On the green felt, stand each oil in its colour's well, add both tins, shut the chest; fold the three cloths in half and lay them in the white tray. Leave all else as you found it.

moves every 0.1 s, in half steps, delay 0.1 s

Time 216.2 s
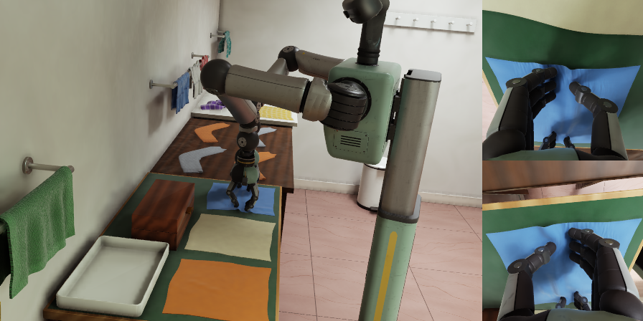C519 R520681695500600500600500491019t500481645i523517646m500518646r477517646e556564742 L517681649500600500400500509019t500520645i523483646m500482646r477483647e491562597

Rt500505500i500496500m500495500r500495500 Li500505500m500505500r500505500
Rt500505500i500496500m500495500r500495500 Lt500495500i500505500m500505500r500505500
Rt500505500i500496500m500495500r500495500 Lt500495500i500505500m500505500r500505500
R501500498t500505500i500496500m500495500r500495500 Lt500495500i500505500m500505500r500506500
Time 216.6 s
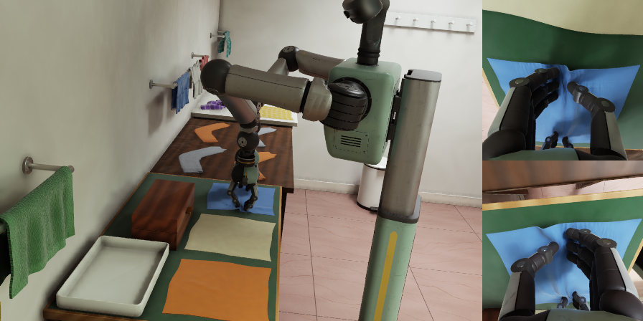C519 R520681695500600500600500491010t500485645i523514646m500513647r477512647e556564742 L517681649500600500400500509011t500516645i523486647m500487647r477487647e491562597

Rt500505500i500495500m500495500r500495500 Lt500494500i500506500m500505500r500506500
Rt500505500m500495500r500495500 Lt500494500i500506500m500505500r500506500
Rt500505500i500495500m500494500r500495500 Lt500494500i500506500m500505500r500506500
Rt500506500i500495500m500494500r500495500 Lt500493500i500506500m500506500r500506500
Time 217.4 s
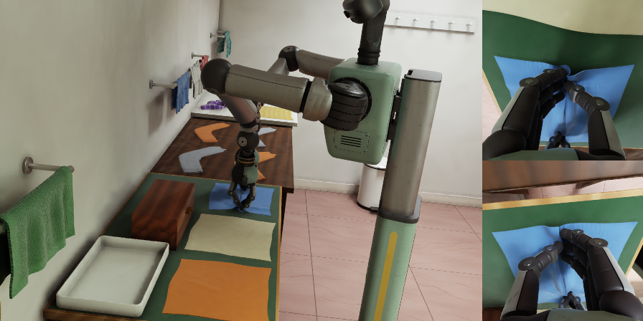C519 R520681695500600500600500491000t500493646i523505647m500509648r477502647e556564742 L517681650500600500400500509000t500512646i523497647m500494648r477498647e491562597

Rt500511495i500497498m500490497r500495498 Lt500479490i500507497m500512495r500508496
Rt500517491i500495496m500487495r500492496
Rt500518491i500494497m500486495r500492496
Rr500495497
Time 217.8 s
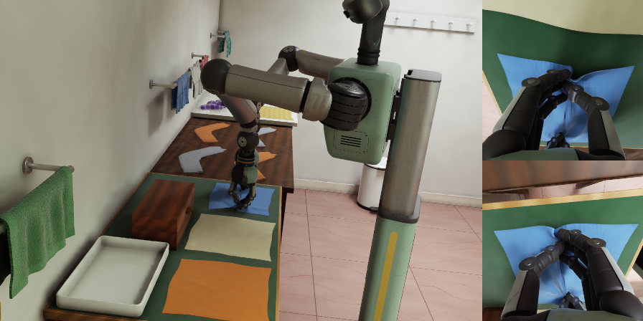C519 R520681695500600500600500491000t500495645i523501645m500509648r477497645e556564742 L517681650500600500400500509000t500510646i523503644m500493648r477503645e491562597

Rt500512493
hold
hold
Rm500486494
hold
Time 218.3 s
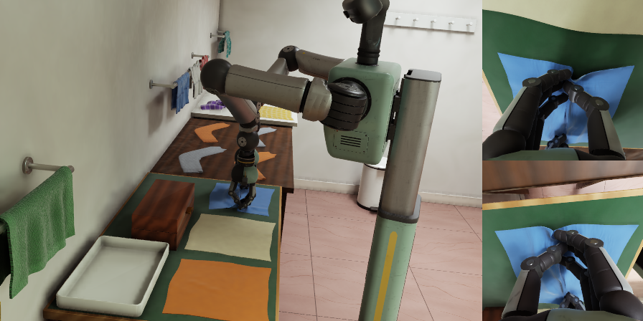C519 R520681695500600500600500491000t500500643i523496643m500510649r477492643e556564742 L517681650500600500400500509000t500509646i523504644m500492648r477504644e491562597

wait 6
R504502498 L502502497
R504500498 L502500497
R504496498 L501496498
R504492498 L501492498
R501486498 L503490500t500484492
R501482498 L503486500
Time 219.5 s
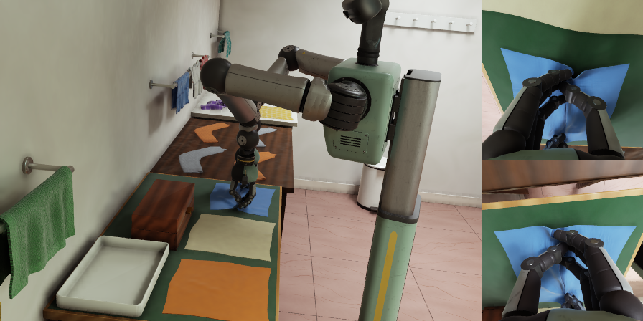C519 R520680695500600500600500491000t500501642i523496643m500511649r477492642e556564742 L517679650500600500400500509000t500501642i523504643m500492649r477506643e491561597

R502482497 L501484498t500491495m500515493
R502484497 L501484498i500501499
R501484498 L501482498m500516493
R501482498 L500482500i500501500r500501500e505484504
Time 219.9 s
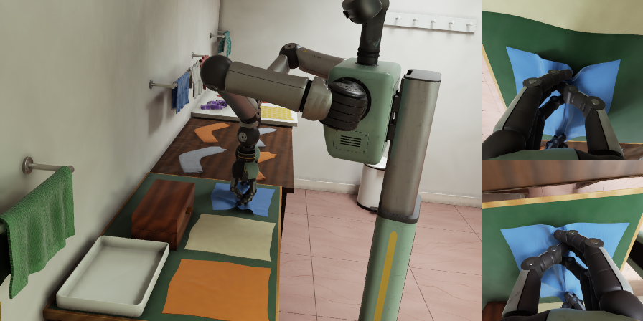C519 R520676694500600500600500491000t500501642i523496643m500511649r477492642e557562742 L517676650500600500400500509000t500499642i523505643m500490649r477507643e491559596

R501482496 L502484501
R502484497 L503484500
R502486497 L501486498
R501488498 L501488498
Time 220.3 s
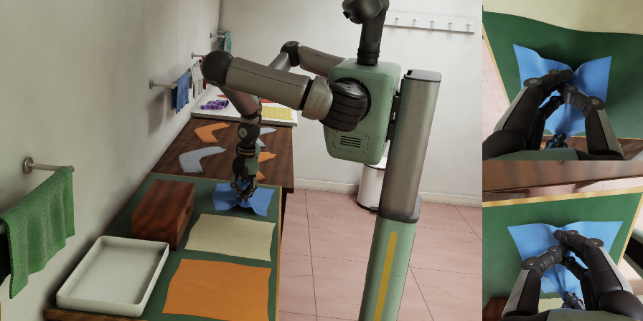C519 R520672694500600500600500491000t500501642i523496643m500511649r477492642e558559743 L517672650500600500400500509000t500499641i523505643m500490649r477507643e492556596

R501490498 L501492498
R501494498 L501496498
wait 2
R501496498 L501496498
R501494498 L501492498
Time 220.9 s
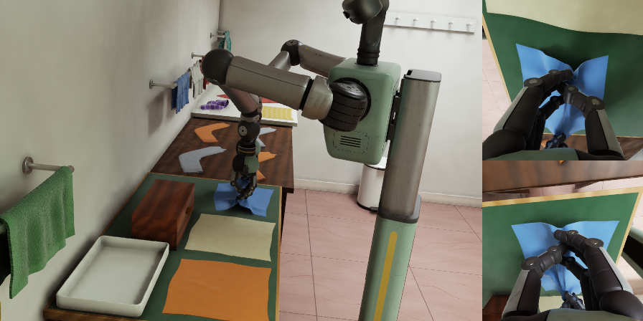C519 R520671694500600500600500491000t500501642i523496643m500511649r477492642e558558743 L517672650500600500400500509000t500499641i523505643m500490649r477507643e492555596

R501490498 L501490498
R501486498 L501486498
R501480498e503484500 L500480500
R502476497e501480496 L498476499
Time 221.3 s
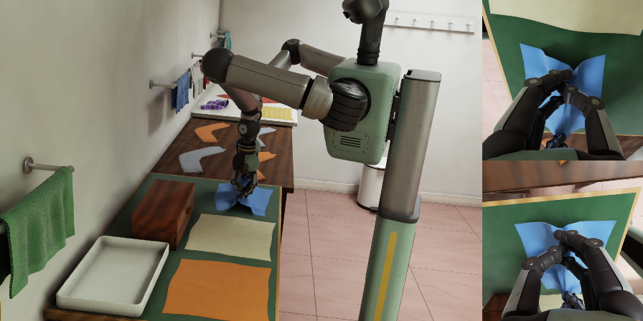C519 R520669694500600500600500491000t500501642i523496643m500511649r477492642e559556743 L517669650500600500400500509000t500499641i523505643m500490649r477507643e492553595

R502470497 L500472497
R501468498 L500468497
R501466498 L498466499
R501466498 L500466500
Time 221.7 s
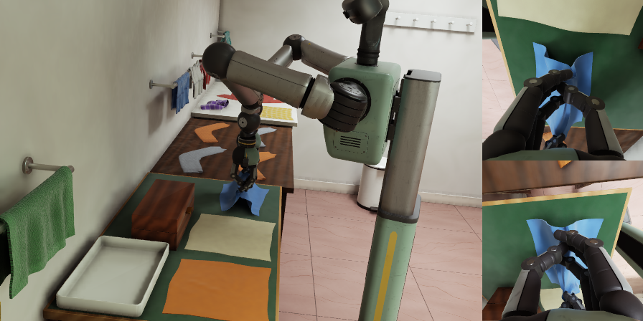C519 R520663694500600500600500491000t500501642i523496643m500511649r477492642e560553743 L516664650500600500400500509000t500499641i523506643m500490650r477507643e492550593

R501464498 L498466499
R501466498 L500466497
R501466498 L500466497
R501466498 L498466499
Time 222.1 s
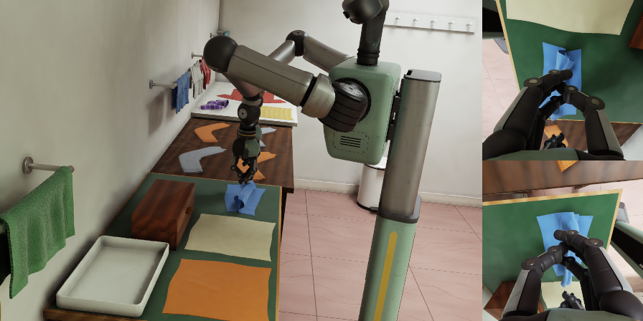C519 R520655694500600500600500491000t500501642i523496643m500512649r477492642e563548744 L516655650500600500400500509000t500499641i523506643m500490650r477507643e493544590

R501466498t500493503i500508504m500493498r500512504 L498466499
R501466498 L498466499t500507504i500490504m500506497r500489504e508474493
R502466497t500494502m500492497r500510503 L498466499
R502466497t500501499i500501500m500491496r500502500 L500468500i500492503r500490503
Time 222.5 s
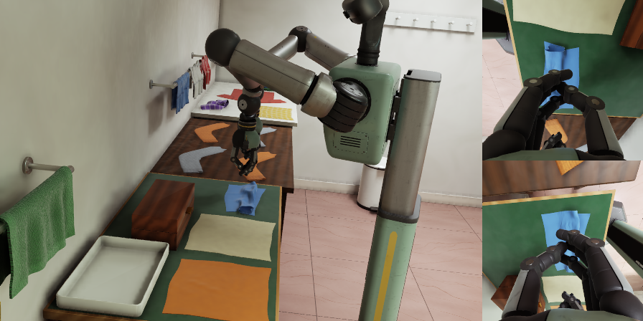C519 R520648694500600500600500491000t500496644i523502646m500510649r477502646e565544744 L515648650500600500400500509000t500501642i523502645m500489650r477503645e495538588

R501470498t500502499m500493497r500499500 L501472498t500503502m500507497r500496501
R501474498t500501500i500500499r500499500 L500474497t500502501
R501480498 L500480497
R501484498i500501501m500494498 L501484498
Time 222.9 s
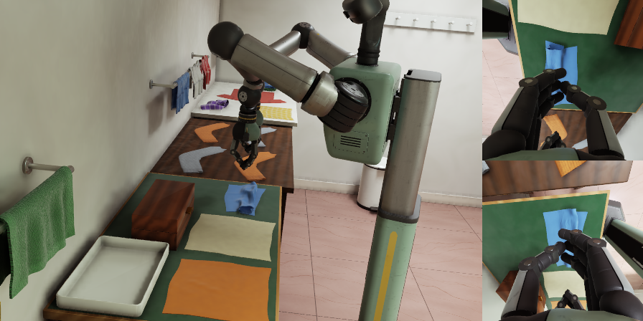C519 R520642694500600500600500491000t500496644i523503645m500509648r477502646e566541744 L515642650500600500400500509000t500505644i523496647m500491649r477497647e496535587

R501488498i500500501 L501488498
R501492498t500500499 L500492500
Rt500499500m500495498r500501500 Lm500505498
L501498498
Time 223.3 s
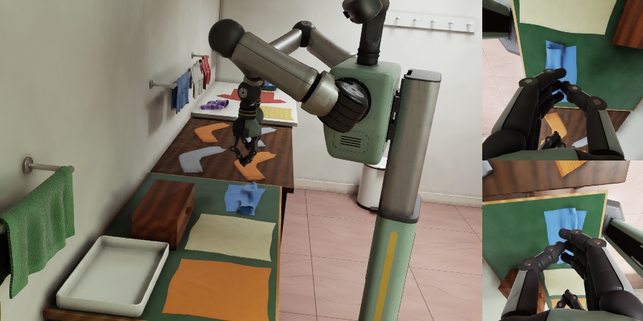C519 R520640694500600500600500491000t500495644i523503646m500509649r477502646e567540744 L515640651500600500400500509000t500505645i523496647m500491649r477497647e496535586

Rt500501500
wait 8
Rt500500499
hold
hold
Rt500501500r500499500 Lt500501500
hold
hold
Lt500500499i500501500
Lt500499499i500501499r500500499
hold
Rm500496498 Lt500498499m500505497r500501499
hold
hold
Lm500505498
hold
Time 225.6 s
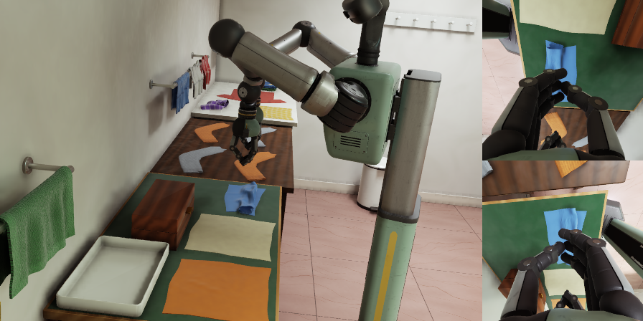C519 R520640694500600500600500491000t500494643i523503646m500508648r477502646e567540744 L515640651500600500400500509000t500505644i523497646m500491648r477498646e496534586

hold
Lt500499500m500505498
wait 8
Lm500504498
hold
Rt500500499
hold
hold
R501502498t500501500 L501502498t500500499
R498508499t500499500i500502499m500498498r500502500 L500508497t500502500i500498501m500503499r500498501
R497516498t500493501i500506500m500503499r500507501e491504495 L498518499t500507501i500493501m500497499r500493501
R494524498t500488501i500511501m500508499r500511501 L496524499t500512501i500489501m500493499r500489501
R491534495t500488501i500511501r500511501 L496534499t500511501i500489500m500492499r500489500
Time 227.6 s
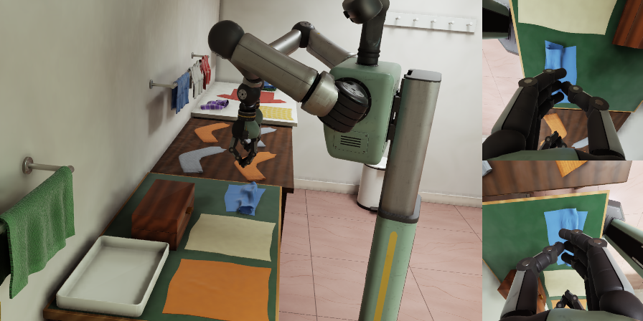C519 R519643694500600500600500491000t500492644i523506646m500509647r477506646e565541743 L514643651500600500400500509000t500508644i523494647m500491647r477494646e495537587

R491544495t500492501 L496542499i500493500
R487552497r500504500 L493550499m500497500r500496500
R485556496t500499500i500501500 L490556500
R485558496 L490558500e494536518
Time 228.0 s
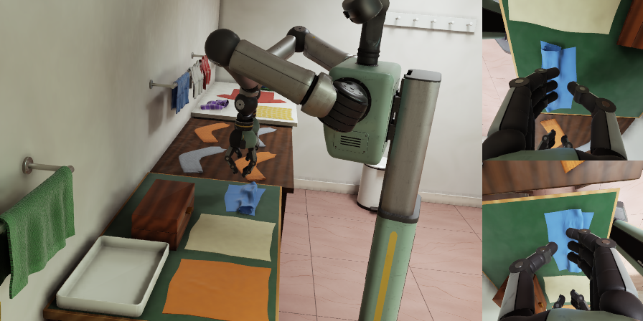C519 R516654694501600500600499491016t500482645i523515647m500516647r477515647e560548742 L512653651500600500400500509016t500517645i523485647m500484647r477485646e493544590

R485560496m500499500 L490558500t500499500m500501500
R486558495t500501501 L490556500
R486554495e475530483 L493554499
R488548496t500501500 L494548498
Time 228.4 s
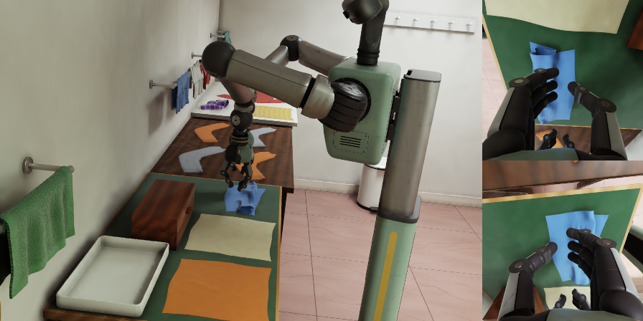C519 R513667693501600500600499491015t500483645i523515647m500515647r477515647e554556739 L510667651500600500400500509015t500517645i523485647m500484647r477485646e491553593

R490538497 L493540499
R494530498 L496532499
R497522498 L498524499
R498516499 L500516500
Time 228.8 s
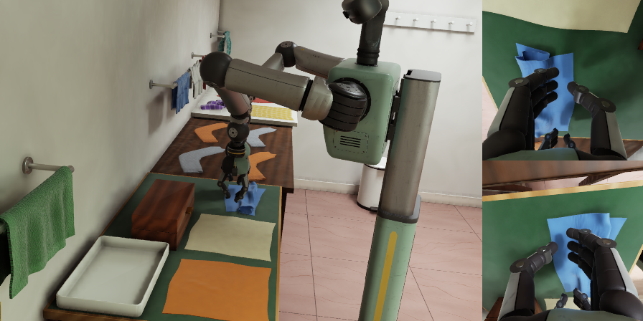C519 R511675693500600500600500491014t500483645i523515647m500515647r477515647e552560737 L508675651500600500400500509014t500517645i523485647m500485647r477485646e491557594

R501512498 L500512500
R501510498 L501512498
R501510498 L501512498
R501510498 L501510498
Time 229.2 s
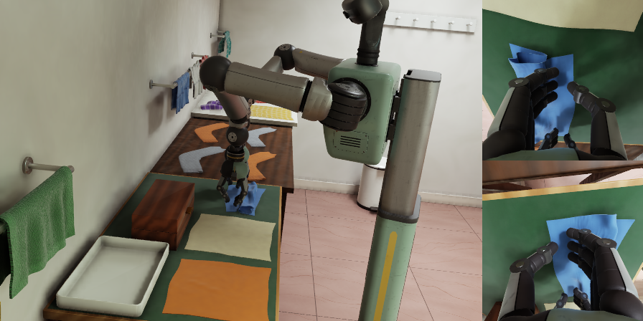C519 R510679693500600500600500491014t500484645i523515647m500515647r477515647e551563737 L508679651500600500400500509014t500517645i523485647m500485647r477485646e491561595

R501510498 L501508498
R501510498 L501508498
R501508498 L503508500
hold
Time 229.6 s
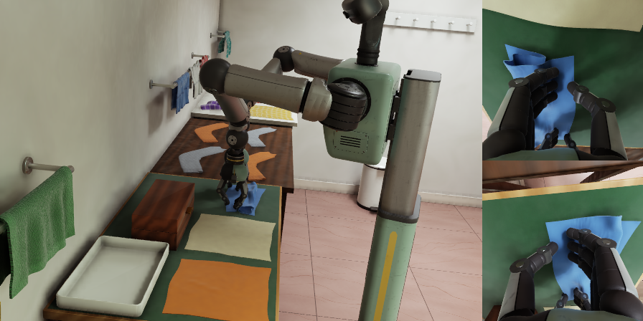C519 R510681693500600500600500491014t500484645i523515647m500515647r477515647e551565736 L508681651500600500400500509014t500517645i523485647m500485647r477485646e491562595

L501502498
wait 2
Lt500500501
R498500499 L497502500
R496500499m500500499 L493502499i500499501
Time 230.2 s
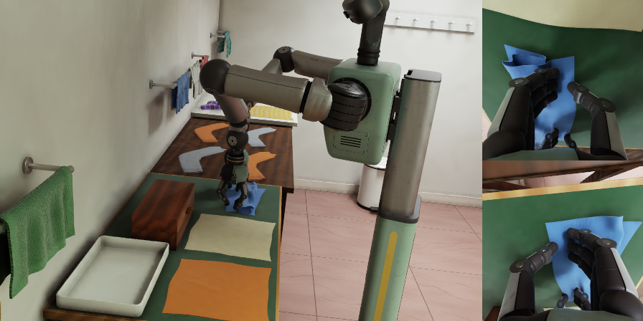C519 R510681693500600500600500491014t500483645i523515647m500515647r477515647e551565736 L508681651500600500400500509014t500517645i523486646m500485647r477485646e491562596

R493500499 L487502500
R490500500t500499501 L480502500e502496504
R487500500 L477502500i500501500e500498500
R487500500m500500501 L477502500t500502500e500500497
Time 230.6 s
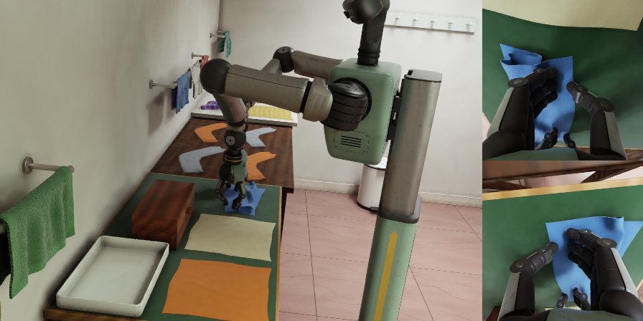C519 R508681693500600500600500491014t500483645i523515647m500515646r477515647e550565735 L505681652500600500400500509013t500516645i523483647m500485647r477485646e491561595

R487500500 L477502500e500500497
R484500501 L477502500i500503499e498504496
R484502501 L477502500
R484500501 L477502500t500502501
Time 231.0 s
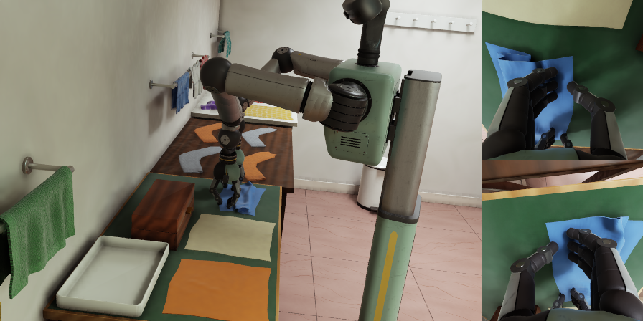C519 R505681693500600500600500491013t500484645i523515647m500515647r477515647e549565734 L501681652500600500400500509014t500516645i523484647m500485647r477485646e491561595

R484500501 L480502500t500502501i500503499
R484502501 L480502500
R484500501t500498501 L477502500
R484500501t500497501 L477502500t500503501i500500501
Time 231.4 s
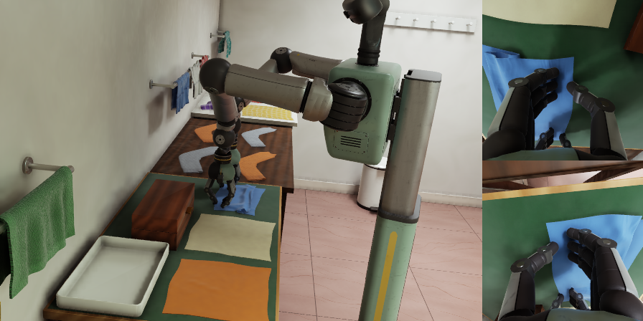C519 R502681693500600500600500491013t500484645i523515647m500515647r477515647e548565732 L497681652500600500400500509013t500516645i523486646m500484647r477485646e490561594

R484500501t500497500 L479502501i500499501
R484500501 L479502501m500501499
R484500501m500500499 L477502500i500499500
R487500500 L477502500t500503501
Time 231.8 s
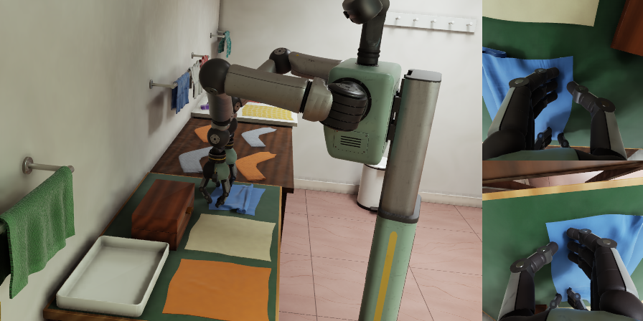C519 R498681694500600500600500491014t500483645i523515647m500515647r477515647e546566731 L492681653500600500400500509014t500516645i523485647m500484647r477485646e490562594

R487500500 L480502500
R490500500i500499499 L483502499m500500501
R493500499 L484502498t500504501
R494500501m500500501 L488502499
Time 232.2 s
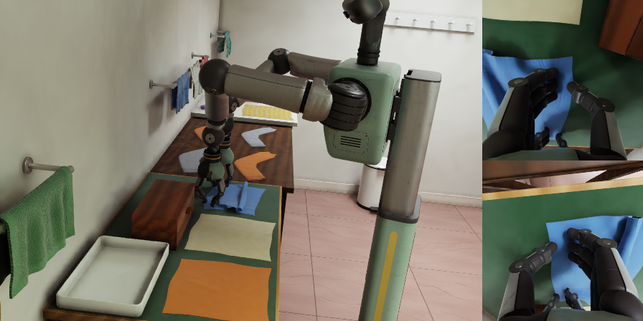C519 R496681694500600500600500491015t500482645i523515647m500515646r477515647e545566729 L488681653500600500400500509013t500516645i523484647m500485646r477485646e490562594

R496500499
Rt500502499r500498499 L497502498i500501500
Rt500505498i500499500m500498499r500496499
hold
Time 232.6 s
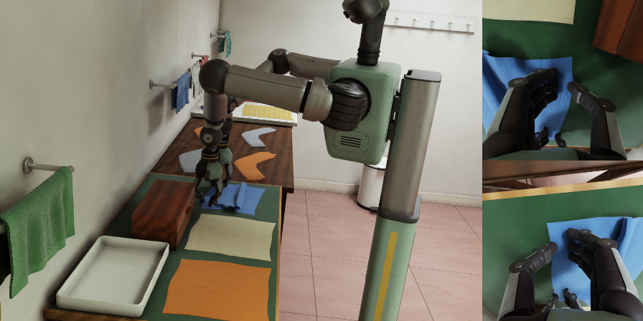C519 R495681694500600500600500491015t500483644i523514646m500515647r477515646e545566729 L486681654500600500400500509013t500517645i523485647m500485647r477485646e490562594

Lm500499500
Rt500502500i500499500
hold
Rt500496502i500502501m500501501r500503501 L500500497
R501496498 L500498497t500503502
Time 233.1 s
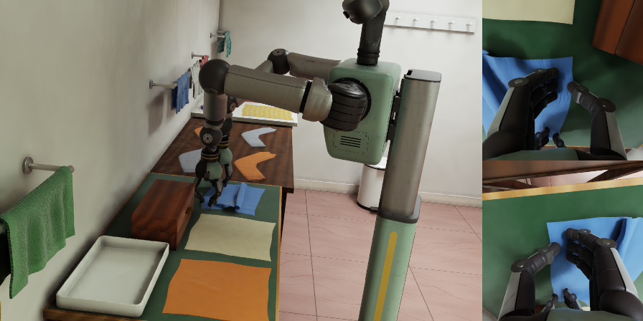C519 R495681694500600500600500491009t500487644i523514646m500514646r477512646e545566729 L486681654500600500400500509014t500517645i523485647m500485647r477485646e490562594

R503490500 L501494498
R503486500r500502500 L504488498
R504486498 L504486498t500501500
R504488498 L504488498t500498499
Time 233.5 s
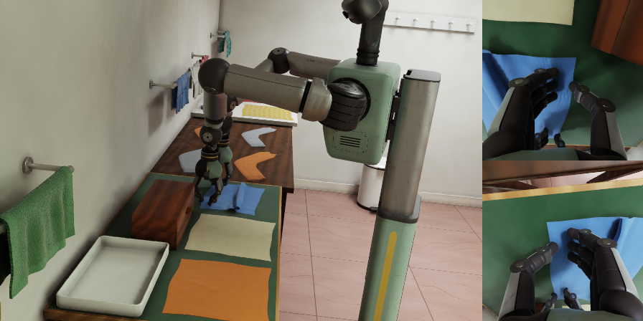C519 R495679694500600500600500491014t500484645i523515647m500515647r477515646e546565730 L486679653500600500400500509017t500519646i523485647m500485647r477485646e490561594

hold
L503496500t500498499
hold
hold
hold
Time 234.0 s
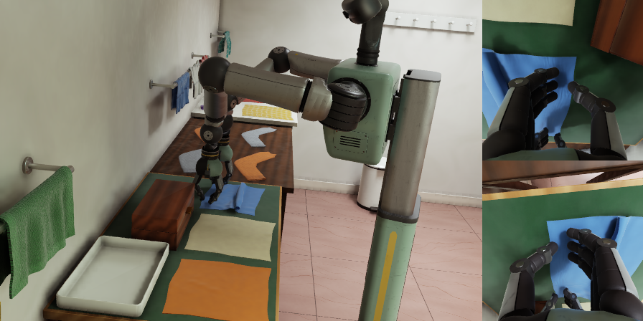C519 R495679694500600500600500491014t500483645i523515647m500515647r477515646e546564730 L486678653500600500400500509015t500517645i523485647m500485647r477485646e490560593

R504494498t500496500i500503500m500504500r500504500 L504496498t500503500i500496500m500497500r500496500
R507492498t500493500i500507500m500507500r500507500 L507492498t500506500i500493500m500493500r500493500
R511486499t500490500i500510500m500510500r500510500 L511486496t500509500i500490500m500490500r500490500
R516482499t500488500i500511500m500511500r500511500 L515480494t500511500i500488500m500489500r500489500
R520476500t500488500i500512500m500512500r500512500 L521474493t500512500i500488500m500488500r500488500e502480497
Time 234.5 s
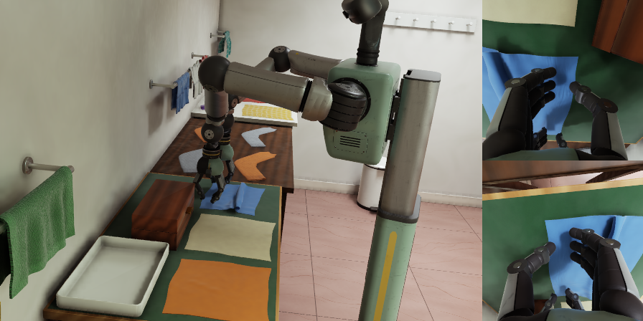C519 R496677694500600500600500491025t500478645i523521647m500521647r477521646e546563731 L488677653500600500400500509025t500522645i523480647m500479647r477479646e490559593

R524472498t500487500i500512500m500512500r500512500 L526472492t500513500i500488500m500488500r500488500
R530474498t500487500i500512500m500512500r500512500 L532478492t500513500i500488500m500488500r500488500
R534482498t500489500i500510500m500510500r500510500e513484513 L539486492t500511500i500490500m500490500r500490500
R540490498t500493500 L543492493
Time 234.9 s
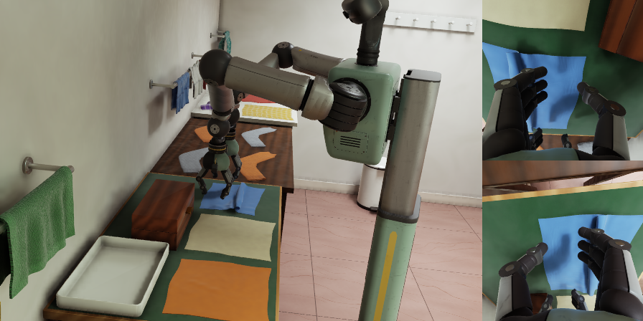C519 R501672694500600500600500491052t500464645i523535647m500535647r477535647e550560734 L493672652500600500400500509052t500535645i523466647m500465647r477466646e491555591

R542496497 L543496493
R542498497 L543500493
R542498497 L545500491
R542500495 L545500491
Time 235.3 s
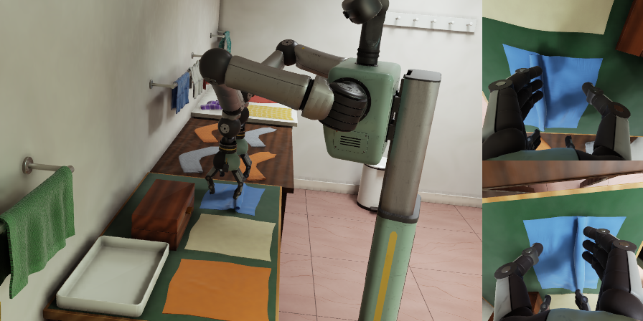C519 R510671694500600500600500491065t500458645i523541647m500541647r477541647e553558738 L502671650500600500400500509065t500542645i523460647m500459647r477459646e491554591

R540500498 L543500493
R532504497 L538500494
R524508498 L532504494e505498514
R515512497 L524510496e503504512
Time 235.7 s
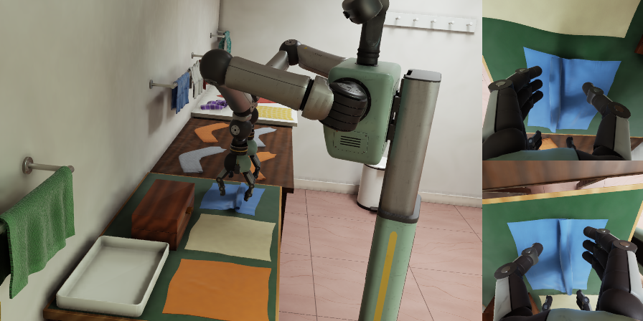C519 R518671693500600500600500491065t500458645i523541647m500541647r477541647e557559742 L512671649500600500400500509065t500542645i523459647m500459647r477459646e491554593

R508516499 L512514497
R504520498 L507518498
R502520497 L504522498
R500518497 L501520498
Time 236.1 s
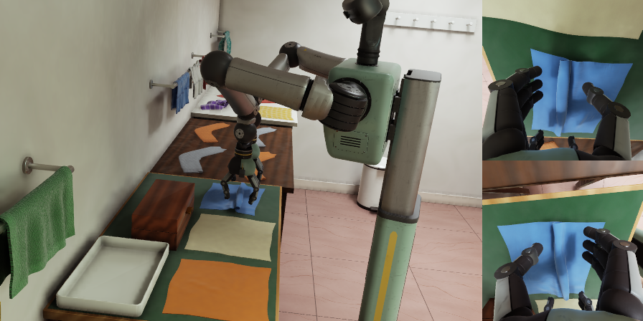C519 R520675693500600500600500491065t500458645i523541647m500541647r477541647e557561742 L514674649500600500400500509065t500542645i523459647m500459647r477459646e491557594

R500518497 L501520498
R501518498 L502520497
R503518500e494508495 L502518497
R503514500 L501514498
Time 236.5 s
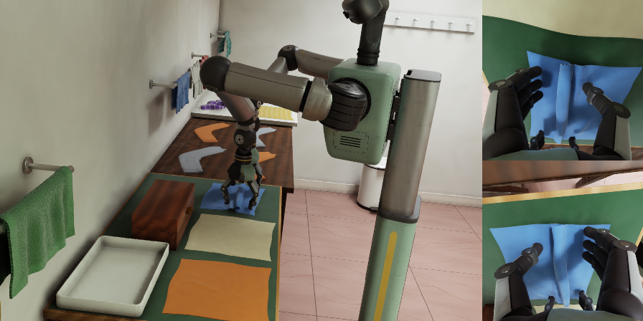C519 R520680693500600500600500491065t500458645i523541647m500541647r477541647e555564741 L515680649500600500400500509065t500542645i523459647m500459647r477459646e491561595

R501508498 L501510498
L501504498
hold
Lt500500499
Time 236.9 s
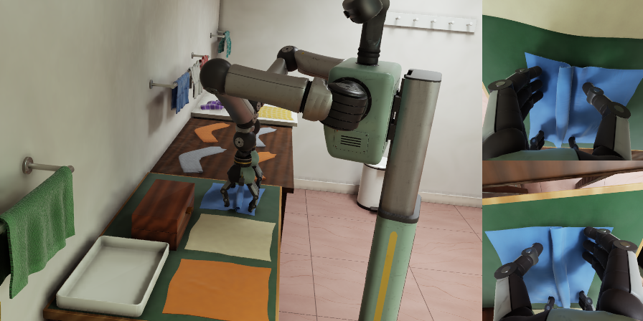C519 R520681693501600500600499491065t500458645i523541647m500541647r477541647e555564740 L515681649500600500400500509065t500543645i523459646m500459647r477459646e491562596

hold
Rt500498500i500501500m500502500r500502500 Lt500502499i500497500m500498500r500497500
Rt500494500i500506500m500506500r500505500 Lt500506500i500493500m500494500r500493500
Rt500491500i500510500m500511500r500508500 L503504500t500509500i500488500m500489500r500488500
Rt500489500i500515500m500515499r500511500 Lt500511501i500484500m500484500r500484500
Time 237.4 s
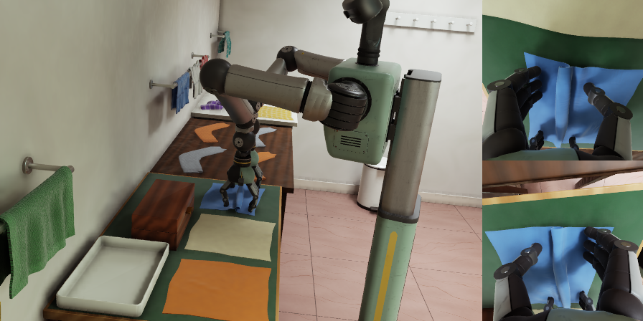C519 R520681693501600500600499491070t500455645i523543646m500543647r477543647e555564740 L514681649501600500400501509070t500545645i523458646m500458646r477457646e491562596

Rt500488500i500519500m500519499r500515500 Lt500512500i500480499m500480499r500480499
Rt500487500i500522498m500521498r500518499 Lt500512500i500478498m500478498r500479498
Rt500487500i500525497m500513499r500517499 L505502496t500513500i500478497m500478497r500480497
Rt500488499i500523495m500507500 Lt500517499i500482497m500483498r500488499
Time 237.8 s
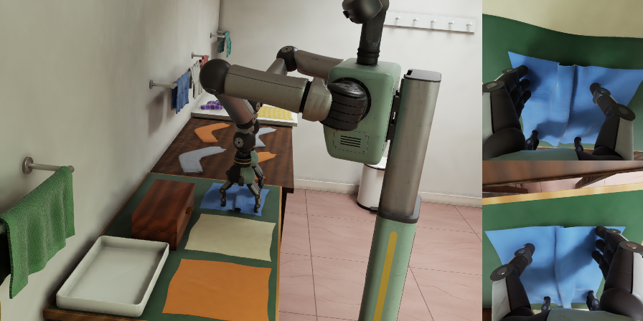C519 R520681693501600500600499491104t500442645i523562646m500564646r477561647e555564740 L515681649500600500400500509103t500556645i523436646m500436646r477435646e491562596

Rt500488500i500520495m500505501r500509500 Lt500520497i500494500m500494500r500496501
Rt500488499i500502501 Lt500518497i500499502m500499502r500498502
Rt500489499i500493504 Lt500509499r500500502
Rt500492498i500489505 Li500502502m500501502
